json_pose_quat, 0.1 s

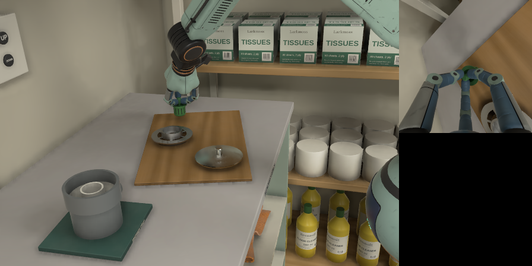R 604 -249 73, 35 -52 -78, -42 66 -63, 9, tips 0 -12 146, 11 6 146, -11 6 145. Base. Camera 149 811 493, 32 -85 -42, -94 -33 -6
{"arm": {"position": [0.604, -0.249, 0.073], "rotation": [0.099, -0.268, 0.905, -0.316], "gripper": 0.009, "thumb": [0.000, -0.012, 0.146], "index": [0.011, 0.006, 0.146], "middle": [-0.011, 0.006, 0.145]}, "base": [0.000, 0.000, 0.000]}

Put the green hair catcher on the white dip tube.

{"arm": {"position": [0.600, -0.211, 0.096], "rotation": [0.109, -0.296, 0.896, -0.313], "gripper": 0.000, "thumb": [0.000, 0.000, 0.139], "index": [-0.004, -0.002, 0.137], "middle": [0.003, -0.002, 0.136]}}
